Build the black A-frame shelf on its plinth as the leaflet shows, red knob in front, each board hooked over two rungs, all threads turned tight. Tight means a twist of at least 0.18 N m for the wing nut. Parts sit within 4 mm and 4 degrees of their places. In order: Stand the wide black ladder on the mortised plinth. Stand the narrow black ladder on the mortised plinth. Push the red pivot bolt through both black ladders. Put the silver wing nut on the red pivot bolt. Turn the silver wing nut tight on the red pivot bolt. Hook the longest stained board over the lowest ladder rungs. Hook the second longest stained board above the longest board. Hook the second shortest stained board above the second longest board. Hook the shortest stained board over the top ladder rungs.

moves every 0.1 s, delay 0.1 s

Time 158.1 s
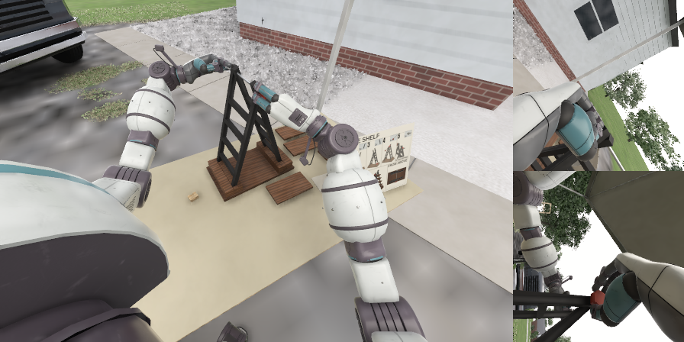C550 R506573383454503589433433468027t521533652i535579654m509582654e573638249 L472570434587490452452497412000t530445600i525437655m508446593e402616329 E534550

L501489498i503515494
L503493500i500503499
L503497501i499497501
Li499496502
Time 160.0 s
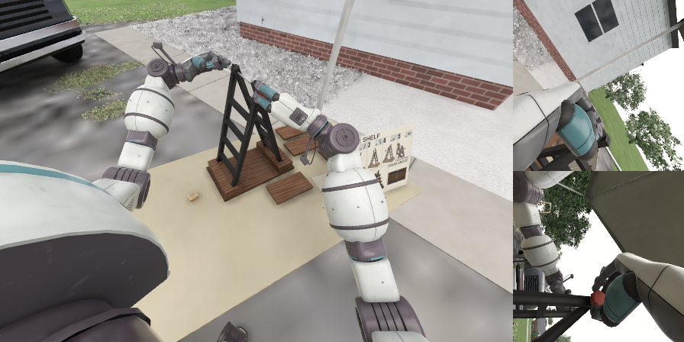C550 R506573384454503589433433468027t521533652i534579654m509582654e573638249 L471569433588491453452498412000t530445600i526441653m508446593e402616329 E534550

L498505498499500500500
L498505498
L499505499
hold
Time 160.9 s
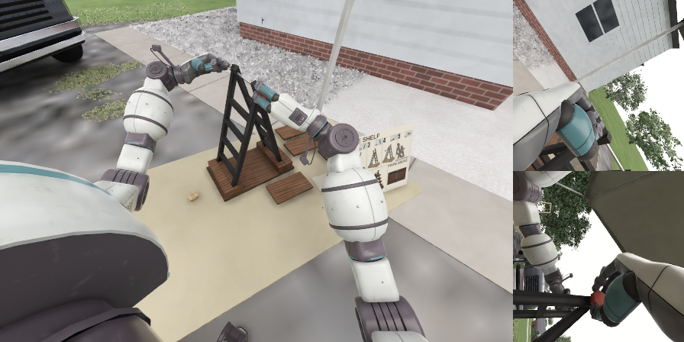C550 R506573384454503589433433468027t521533652i534579654m509582654e573638250 L470570432588491453453497412000t530445600i526440654m508446593e401617328 E534550

L499509499i499498501
L499509500i499499500
L500508500i500503499
L500508500i500504498
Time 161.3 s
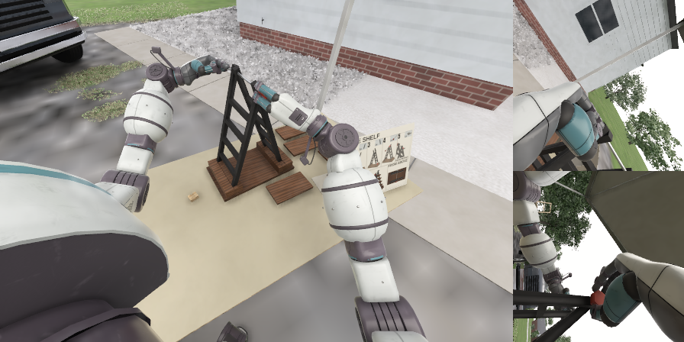C550 R506573384454503589433433468027t521533652i534578654m509581654e573638250 L470571432588490453453498412000t530445600i526438654m508446593e402618328 E534550

Li501507498
L500508500i500505498
hold
hold
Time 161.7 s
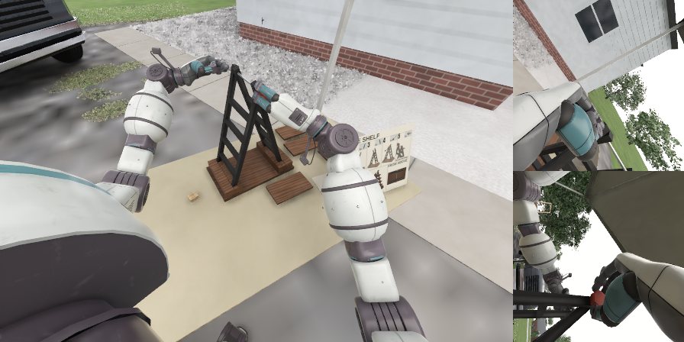C550 R506573384454503589433433468027t521533652i534578654m509581654e573638250 L470571432588490453453498412000t530445600i526441653m508446593e402618328 E534550

L501501500i500504498
L501495500
L499491500i500503499
L497488501
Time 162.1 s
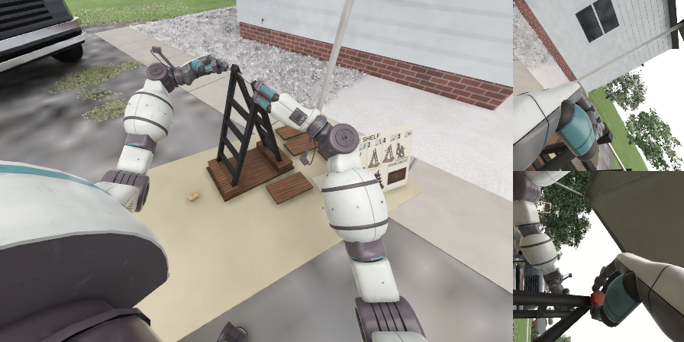C550 R506573384454503589433433468027t521533652i534578654m509581654e573638249 L470570432588490453453497412000t530445600i527444652m508446593e401617328 E534550

L494491507
L491496515i500499500
L487500522
L485500526
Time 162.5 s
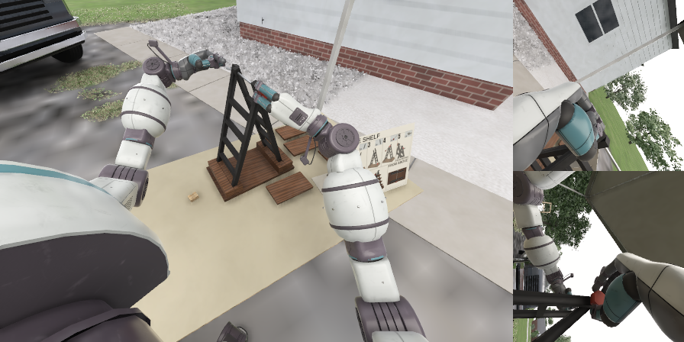C550 R506573384454503589433433468027t521533652i534578654m509581654e573638249 L467567437588490453452497412000t530445600i526444652m508446593e402612333 E534550

L485500525i500500501
L487499521
L492499513
hold
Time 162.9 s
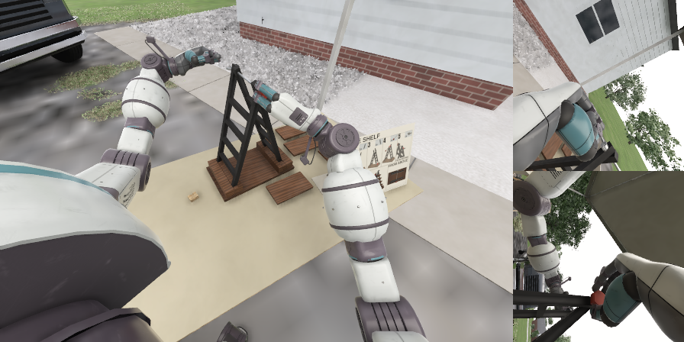C550 R506573384454503589433433468027t521533652i534578654m509581654e573638249 L461567447587490453452498412000t530445600i526442653m508446593e405605340 E534550

Li500499500
hold
Rt502512497i499496499m500495498 Li500501500
Rt501504499i500499499m500498499 Li499498501
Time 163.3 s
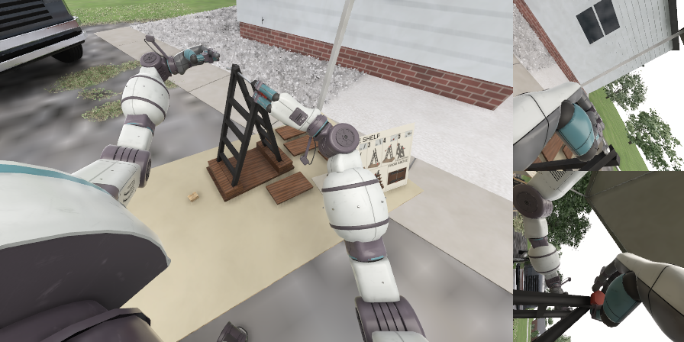C550 R506573384454503589433433468027t521533652i534578654m509581654e573638249 L461567447588490453452497412000t530445600i526442653m508446593e404605340 E534550

Rt499500500i500501500m500501500 Li500499500
Rt499500500 Li500499500
Ri500501500m500502500 Li500501500
Rt499501499i500501500 Li500502500
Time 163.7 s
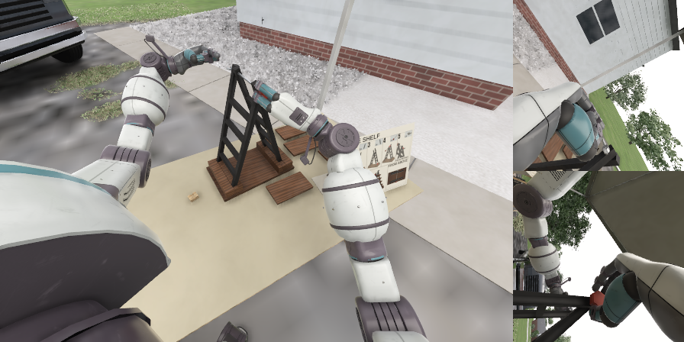C550 R506572384454503589433433468031t521529653i535580654m509582654e573638249 L461567447588490453453497412000t530445600i526441653m508446593e404605340 E534550

Rt499499499i500503500m500503500 Li500501500
Rt499495500i500510500m500507500 Li500499500
Rt500490500i499514500m500510500 Li500499500
Rt500486500i499514500m500512500 Li500501500
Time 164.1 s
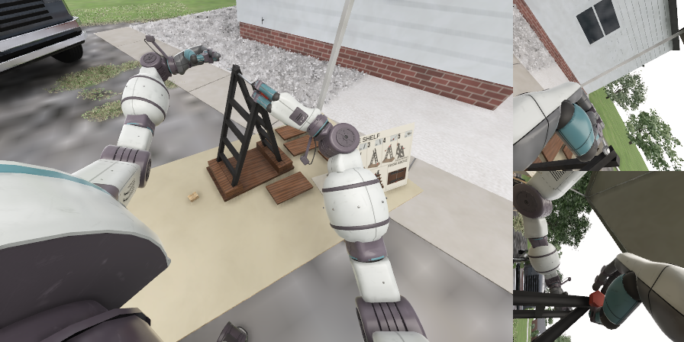C550 R506572384454503589433433468042t521525652i535587654m509588654e573638249 L461567447588490453453497412000t530446600i526440654m508446593e404605340 E534550

Rt501489500i499510500m500510500 Li500499500
Rt501496500i500506500 Li499500500
Rt500501501 Li500499500
Rt500502501 Li500501500
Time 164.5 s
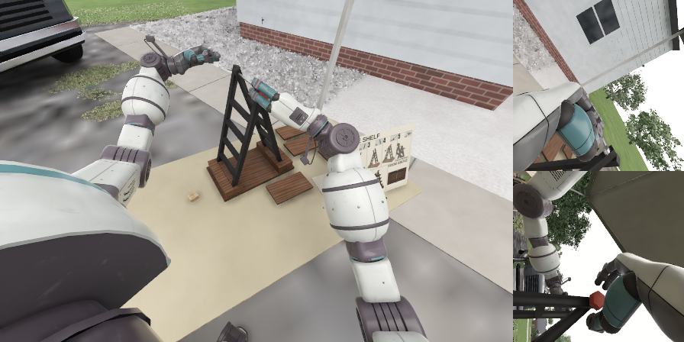C550 R506572384454503589433433468065t521514652i534600654m509599654e573638249 L461567447588490453453497412000t530445600i526439654m508446593e404605340 E534550

hold
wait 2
R501500499
R502500497
R504500492
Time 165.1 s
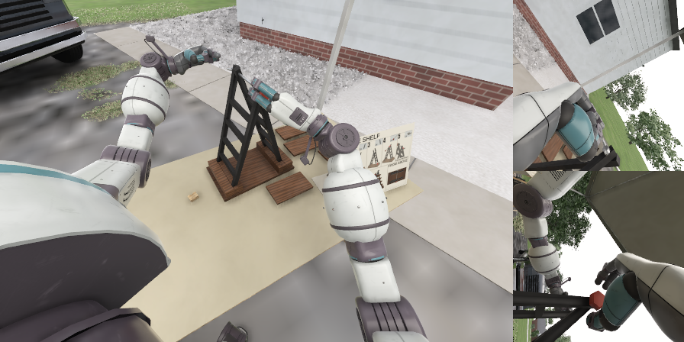C550 R507572383454503589433433468064t521516653i534600654m509600654e574638249 L461567447588490453453497412000t530446600i526440654m508446593e404605340 E534550

R507499486e511503488
R511499479e515504483
R513499474e515506478
R514499472
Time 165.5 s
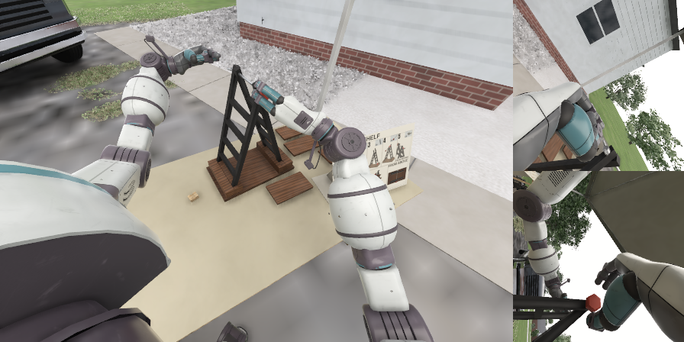C550 R510572376455504589433433468064t521516653i534600654m509600654e579639242 L461567447588490453453497412000t530446600i526440654m508446593e404605340 E534550

R512499475
R507500486
R502500496
hold
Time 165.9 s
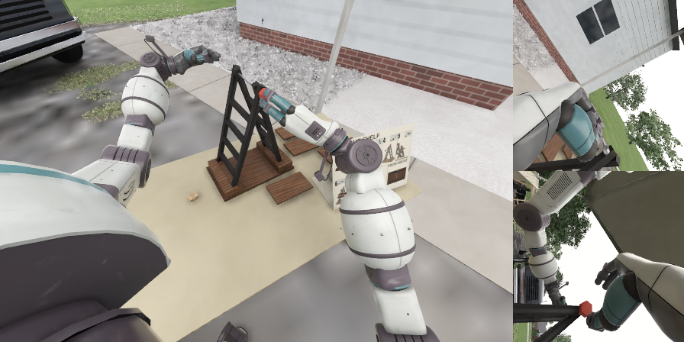C550 R514572368455503589433433468064t521516653i534600654m509600654e582641236 L461567447588491453453497412000t530446600i526440654m508446593e404605340 E534550

hold
Li500499500
Lt500499505i499490503m500500505
Lt497509535i497467505m499497524
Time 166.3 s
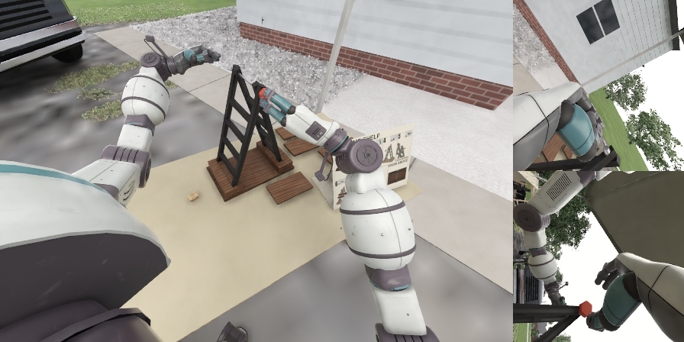C550 R514572368454503589433433468064t521516653i534600654m509600654e582641236 L461567447588490453453497412000t530446600i526440654m508446593e404605340 E534550

Lt494538552i498447503m498471550
Lt493560542i503446498m498434552
Lt495557516i504466496m499439532
Lt498531501i503483496m500462509
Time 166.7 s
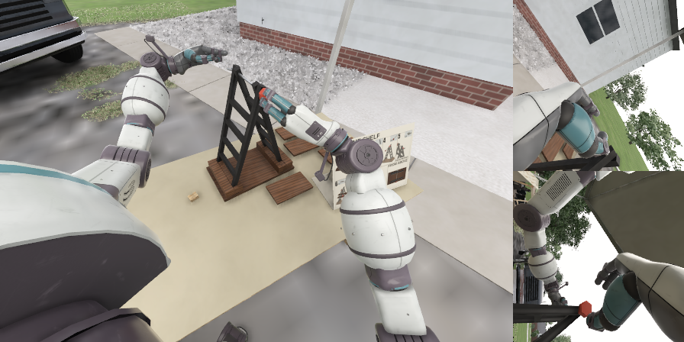C550 R514572368454503589433433468064t521516653i534600654m509600654e582641236 L461567447588490453453497412080t523492654i526383657m506400652e404605340 E534550

Lt499512498i503491497m500481500
Lt500504499
Li502497499
L498503497i501499500m500498500
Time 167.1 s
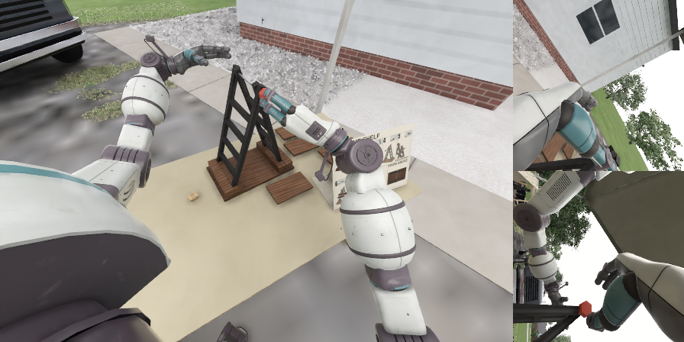C550 R514572368454503589433433468064t521516653i534600654m509600654e582641236 L461567447588490453453497412119t522512652i529371653m506371654e404605340 E534550

L493510486501499501500
L488518475501499503500
L483524466501499503500t500501500e474522467
L480527462501500503500
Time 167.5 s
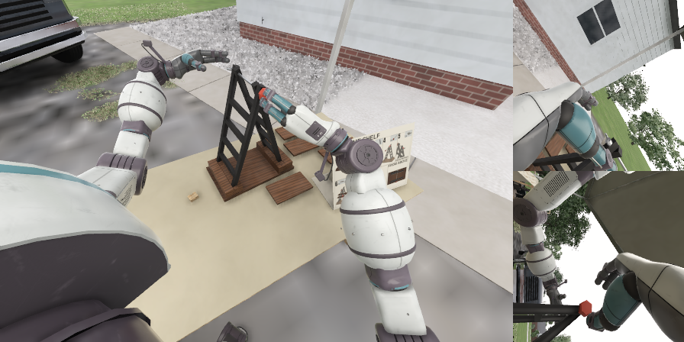C550 R514572368454503589433433468064t521516653i534600654m509600654e581641236 L457573440589494454454497411119t522513652i530370653m506370654e397612330 E534550

L480529460501500503500
L481529459501500503500
L481530459501500504500
L480529459501500504500
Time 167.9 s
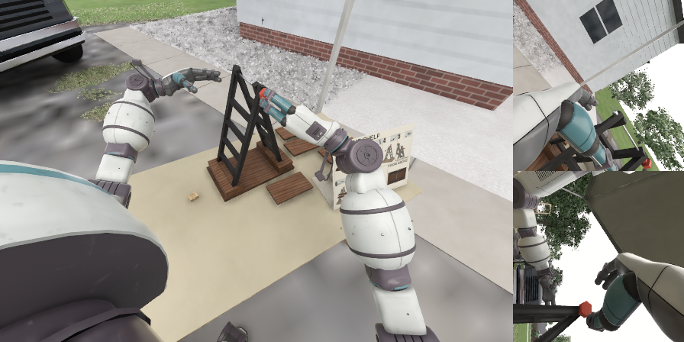C550 R514572368454503589433433468064t521516653i534600654m509600654e582641236 L449586423590499456456496410119t522514652i530370653m506370654e387622312 E534550

L480529459501500503500
L480530459502500503500
L480530459502500504500
L480529460501501504500
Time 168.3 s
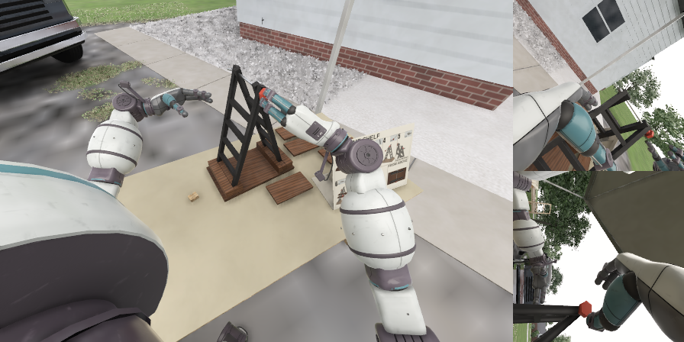C550 R514572368454503589433433468064t521516653i534600654m509600654e582641236 L441598406590505458458495409119t522514652i530370653m506370654e381629293 E534550

L481530460501501503500
L481530460501500503500
L480530459501500504500
L480529459501500504500
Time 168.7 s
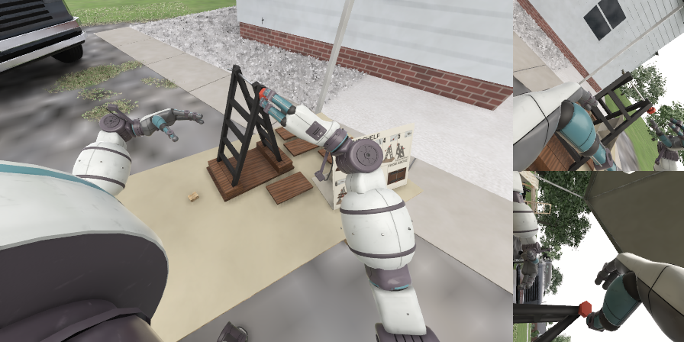C550 R514572368454503589433433468064t521516653i534600654m509600654e582641236 L433611388591511459459494409119t522514652i530370653m506370654e378634274 E534550

L480529459501500504500
L481530459502500503500
L481530460502500503500
L481530460501500504500
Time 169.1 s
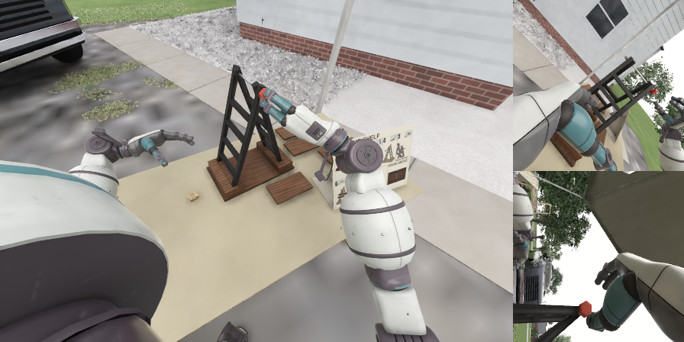C550 R514572368454503589433433468064t521516653i534600654m509600654e582641236 L424624371590517461461494408119t522514652i530370653m506370654e377637256 E534550

L480529460501500504500
L481530459501500504500
L481530459501500504500
L481529460501500504500
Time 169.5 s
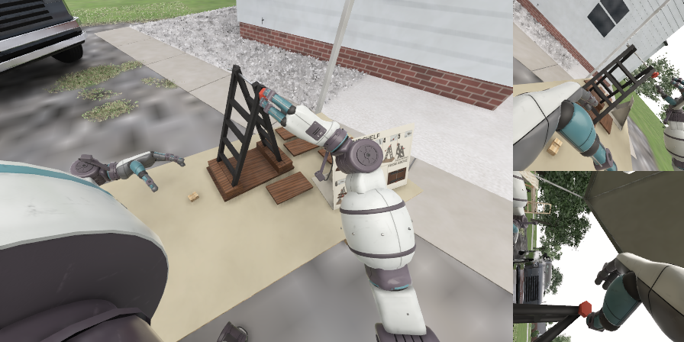C550 R514572368454503589433433468064t521516653i534600654m509600654e582641236 L416637354590523462462494408119t522514652i530370653m506370654e378636238 E534550

L480529460501500504500
L481530460501500504500
L481530460501499503500
L482528461501499503500
